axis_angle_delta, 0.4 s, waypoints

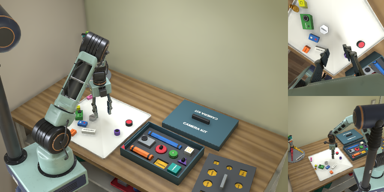R 425 278 105, 0 0 -100, 96 -27 0, 57. Base. Camera -359 -1008 1307, 51 62 -59, 77 -64 -1

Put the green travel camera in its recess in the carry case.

position: -5.3 15.1 -1.7; rotation: 0.03 0.01 -1.00 17.1
base: 0.0 0.0 0.0
